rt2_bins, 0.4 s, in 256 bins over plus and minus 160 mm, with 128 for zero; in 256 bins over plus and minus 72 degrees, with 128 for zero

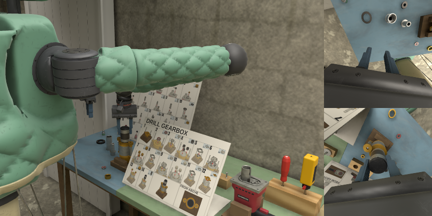R 524 -23 177, 0 0 -100, -66 75 0, 41. L 556 236 197, 0 0 -100, -51 -86 0, 34. Base. Camera -545 -954 762, 78 53 -32, 57 -82 1

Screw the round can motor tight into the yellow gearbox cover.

0 128 128 129 128 128 46 183 128 128 128 128 128 128 176 128 128 128
